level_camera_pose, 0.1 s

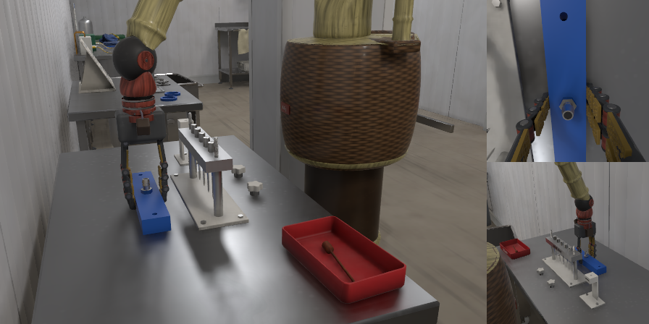R -207 363 867, 0 100 0, -95 0 -32, 51. Camera 389, -1 32 95, 100 2 0
R448591467500600500405500468051

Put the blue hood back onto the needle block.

R448582467500600500405500468041
